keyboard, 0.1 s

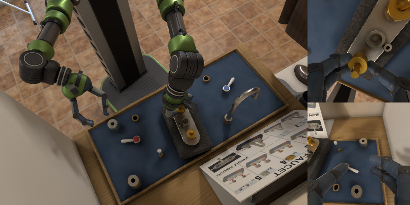R -261 704 295, 43 65 -63, -83 0 -56, 38, tips 0 -28 145, 12 27 146, -12 27 147. L -1 813 358, 11 99 11, -69 15 -71, 24, tips 0 21 145, 12 -20 146, -12 -19 146. Base. Camera 914, -10 90 43, 99 12 0

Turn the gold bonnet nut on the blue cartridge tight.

R> x1 L> w1 e12 x15 thumb 0 -2 -1 index 0 2 -1 middle 0 1 -1
